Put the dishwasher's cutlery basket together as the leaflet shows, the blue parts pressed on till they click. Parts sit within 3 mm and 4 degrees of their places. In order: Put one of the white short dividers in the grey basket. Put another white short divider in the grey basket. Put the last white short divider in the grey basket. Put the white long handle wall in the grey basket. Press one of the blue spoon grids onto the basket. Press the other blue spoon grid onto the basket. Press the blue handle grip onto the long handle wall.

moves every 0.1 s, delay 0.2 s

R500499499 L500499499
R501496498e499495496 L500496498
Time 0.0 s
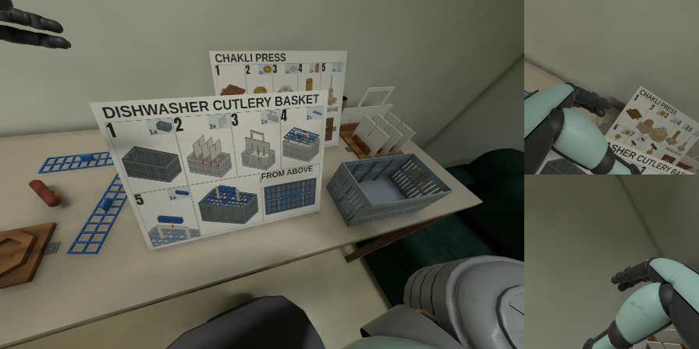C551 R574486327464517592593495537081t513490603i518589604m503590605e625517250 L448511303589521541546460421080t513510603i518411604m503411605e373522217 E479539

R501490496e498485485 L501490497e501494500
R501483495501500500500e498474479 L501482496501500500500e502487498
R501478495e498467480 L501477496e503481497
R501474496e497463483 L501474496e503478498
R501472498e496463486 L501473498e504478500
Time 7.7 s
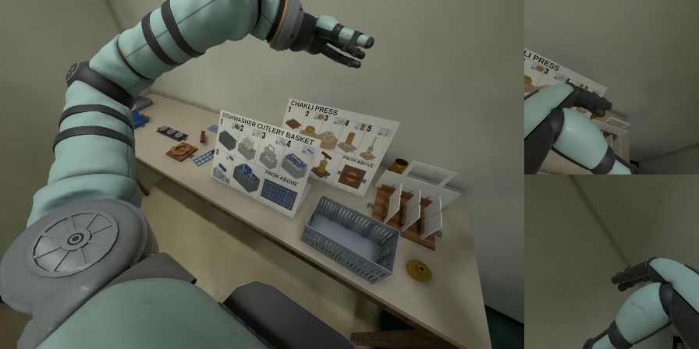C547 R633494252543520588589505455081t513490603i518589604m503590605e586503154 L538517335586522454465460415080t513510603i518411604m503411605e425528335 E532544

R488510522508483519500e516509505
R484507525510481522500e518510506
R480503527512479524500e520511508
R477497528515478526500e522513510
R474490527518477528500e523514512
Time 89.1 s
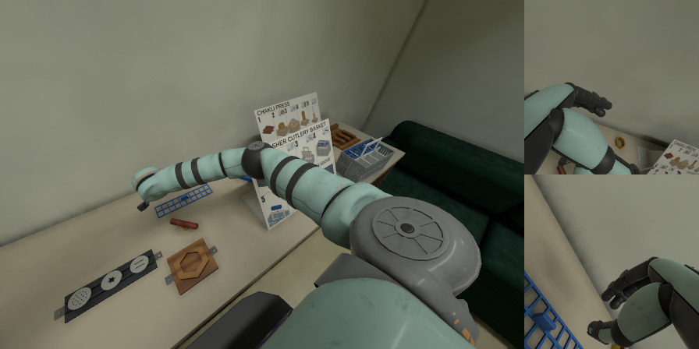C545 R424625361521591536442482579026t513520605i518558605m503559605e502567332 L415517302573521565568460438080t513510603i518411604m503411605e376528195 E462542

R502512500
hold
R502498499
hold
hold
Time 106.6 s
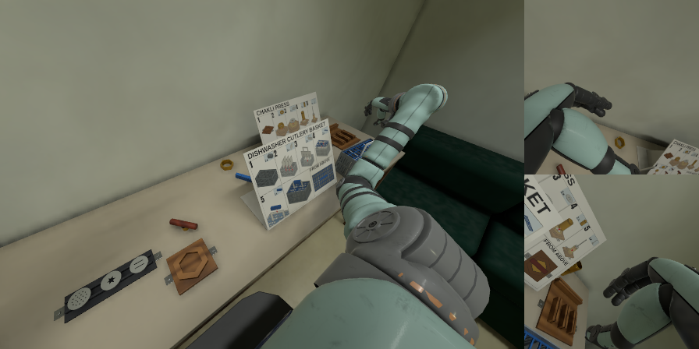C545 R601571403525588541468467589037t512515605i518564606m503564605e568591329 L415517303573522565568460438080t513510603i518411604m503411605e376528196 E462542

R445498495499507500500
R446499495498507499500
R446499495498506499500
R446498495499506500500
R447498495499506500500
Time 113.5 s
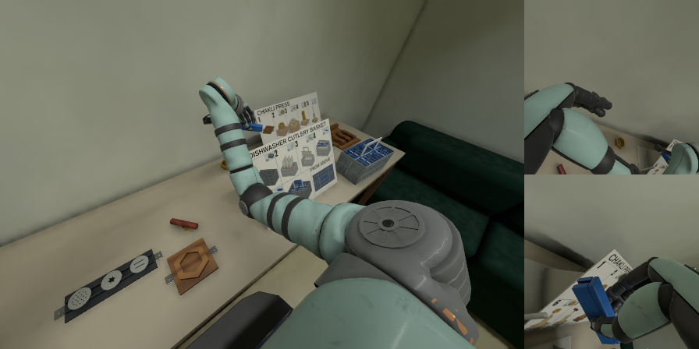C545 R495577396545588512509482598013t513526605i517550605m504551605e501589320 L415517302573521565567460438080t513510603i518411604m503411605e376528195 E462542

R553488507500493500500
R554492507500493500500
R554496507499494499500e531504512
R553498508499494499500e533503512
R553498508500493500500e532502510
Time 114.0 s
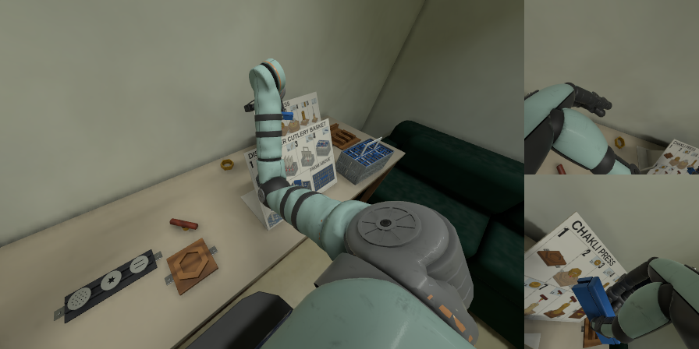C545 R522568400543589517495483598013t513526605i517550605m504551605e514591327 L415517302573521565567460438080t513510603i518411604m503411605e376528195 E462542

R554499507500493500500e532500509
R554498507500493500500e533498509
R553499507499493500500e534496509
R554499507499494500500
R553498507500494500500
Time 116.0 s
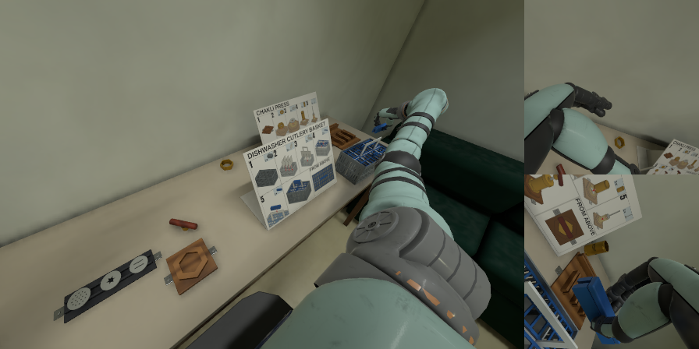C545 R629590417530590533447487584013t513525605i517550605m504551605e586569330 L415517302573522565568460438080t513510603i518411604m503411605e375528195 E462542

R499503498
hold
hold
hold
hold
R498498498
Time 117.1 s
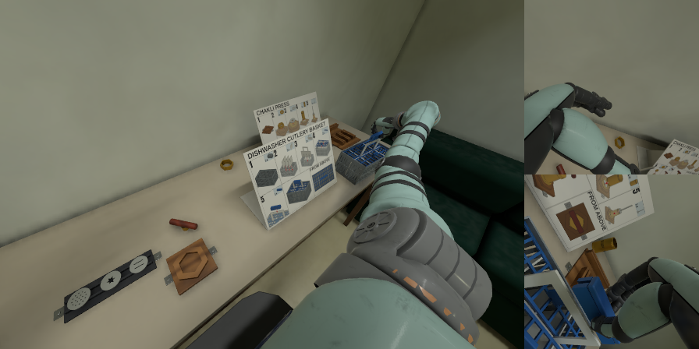C545 R630597417531589533447488584013t513525605i517550605m504551605e587571329 L415517302573522565568460438080t513510603i518411604m503411605e375528195 E462542

R500504499
R500502499501500499500
R499502498
R499502498
R499503498
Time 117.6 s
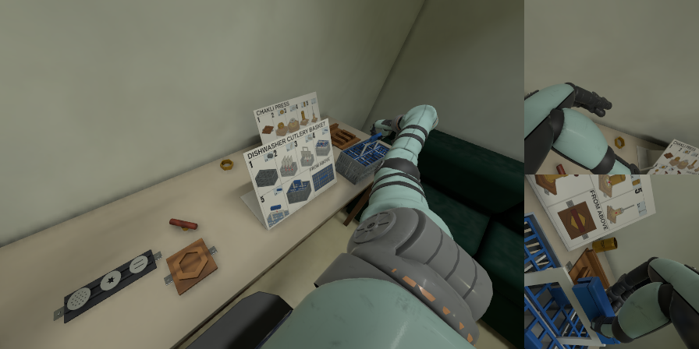C545 R630599418531588535446487583013t513525605i517550605m504551605e586573328 L415517302573522565568460438080t513510603i518411604m503411605e375528195 E462542

R500503498
hold
hold
hold
hold
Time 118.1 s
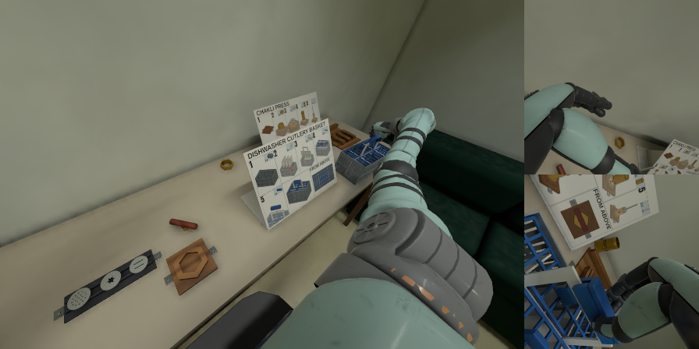C545 R630602417531588535446487583013t513526605i517550605m504551605e586574328 L415517302573522565568460438080t513510603i518411604m503411605e375528195 E462542

R499502499t501514496i500492498m500497499
R499506499t503526490i500484494m500493497
R500507498t505537480i499476488m500488494
R500507498t505538478i498474486m501487494
R500508498t505538478m501486494
R500510499i498473486
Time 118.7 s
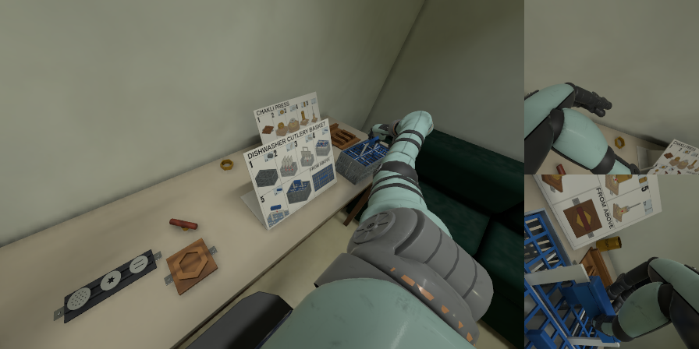C545 R630604418532588535446486583010t512528604i519549606m503551605e586575328 L415517302573522565568460438080t513510603i518411604m503411605e376528196 E462542

R500512500t507537478i498473485m500485493
R500513500
hold
hold
R500507500
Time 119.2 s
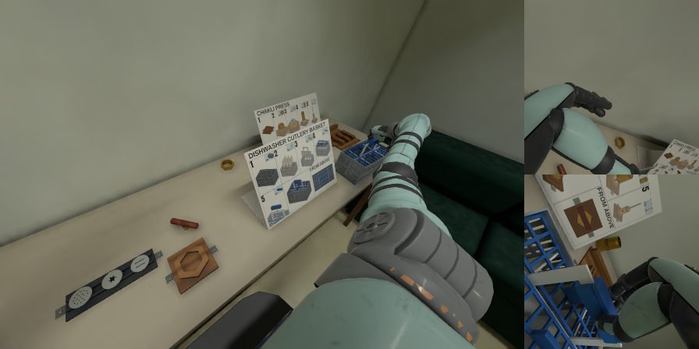C545 R630605418532588536446486583010t510529604i518550606m501551605e587575329 L415518303573521565567460438080t513510603i518411604m503411605e376529197 E462542

R500502500
R500498501
R500495500
R500494498
hold
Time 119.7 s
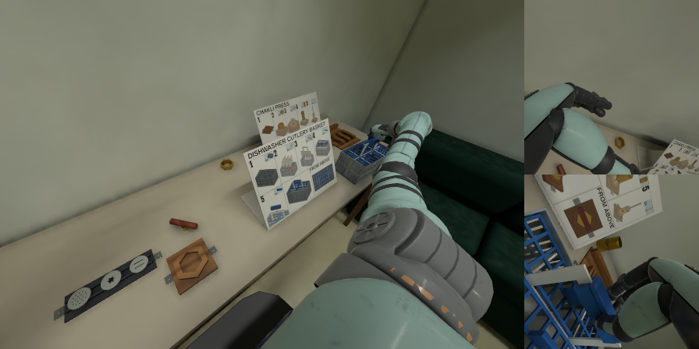C545 R629604418532588535446487583010t512528604i518549606m501551605e586575328 L415517303573522565568460438080t513510603i518411604m503411605e375528196 E462542

hold
hold
R499497498t504529486i498479490m502489495
R499498498t501511497i499493498m501496499
Rt500499500i500501500m500501500
R500496498t500499500i501501500
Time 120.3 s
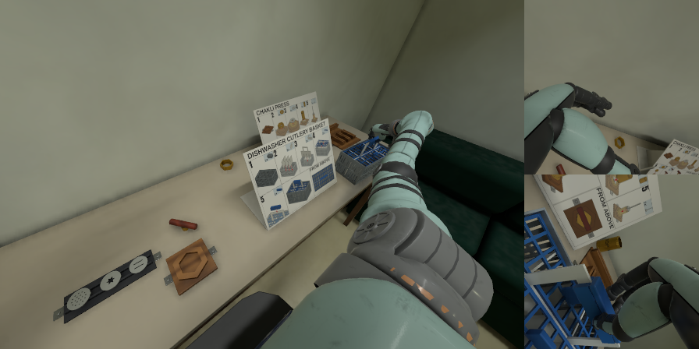C545 R629604417531588535446487583010t512528604i518549606m501551605e586575327 L415517302573522565568460438080t513510603i518411604m503411605e375528195 E462542

R500487499t500499500i501502500m499502500
R500476498t500499499i500502499m499502499
R499467496t500496499i500506499m500506499
R496463494t500491500i499511500m501510500
R492462486t501487500i500515500m502514500e492504504
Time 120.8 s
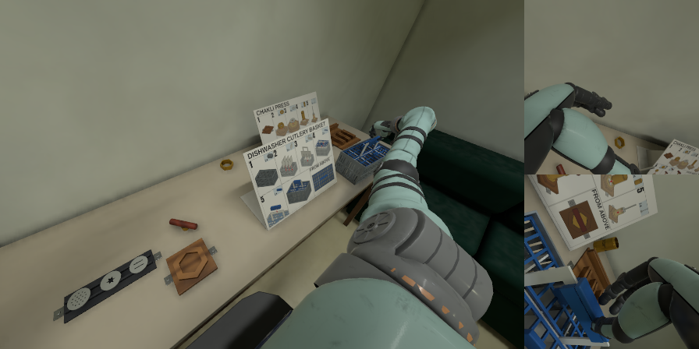C545 R630599417532588535446487583015t512525605i519552606m501553605e586573328 L415517302573522565568460438080t513510603i518411604m503411605e375528195 E462542

R488462476t501486500i499514500m502514500e487513504
R484464470m502508500
R483467468m501504500
R486473472
R490481480
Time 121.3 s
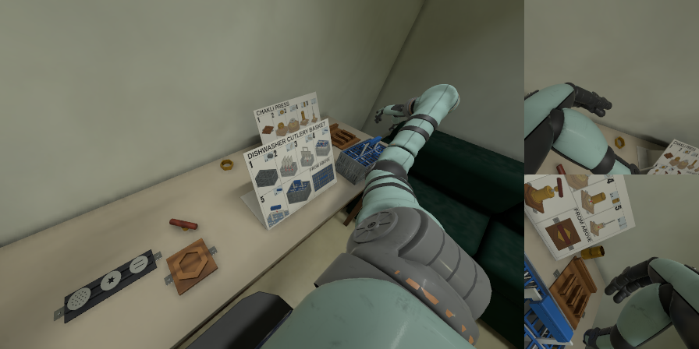C545 R624579409532588535446486583047t513510604i518569605m503570605e582577330 L415517303573522565568460438080t513510603i518411604m503411605e375528195 E462542

R495490489
hold
hold
hold
hold
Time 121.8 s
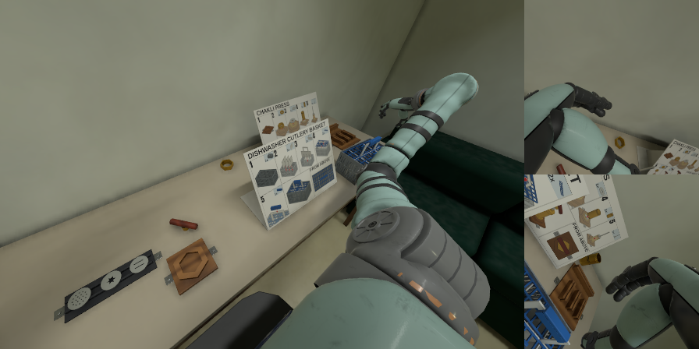C545 R620571400532588535446487583051t513508604i517571605m503571605e578579331 L415517303573522565568460438080t513510603i518411604m503411605e376528196 E462542

hold
hold
hold
hold
hold
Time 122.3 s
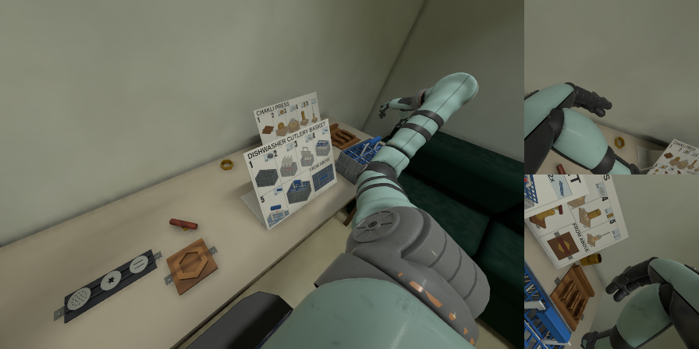C545 R620571400532588535446487583051t513508604i517571605m503571605e578579331 L415517303573522565568460438080t513510603i518411604m503411605e376528195 E462542

hold
hold
hold
hold
hold
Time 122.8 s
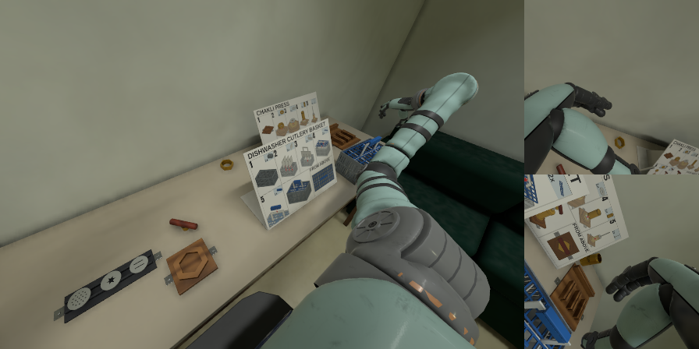C545 R620571400531588535446487583051t513508604i517571605m503571605e578579331 L415517303573522565568460438080t513510603i518411604m503411605e375528195 E462542

done
